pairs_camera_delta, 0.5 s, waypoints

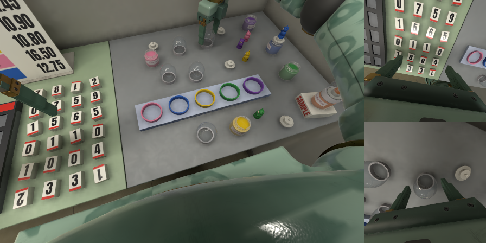R 103 -343 532, 0 40 91, 67 -68 30, 78. L -315 -7 253, 0 39 92, 96 -27 11, 110. Base. Camera 1192, 0 -40 -92

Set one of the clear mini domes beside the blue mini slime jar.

R: position x=+0 y=+3 z=+9 rotation rx=+0.1 ry=+0.0 rz=+0.1 | L: position x=+0 y=+0 z=+0 rotation rx=-0.5 ry=+0.0 rz=+0.4 | base forward=+0 left=+0 turn_left=+0.0
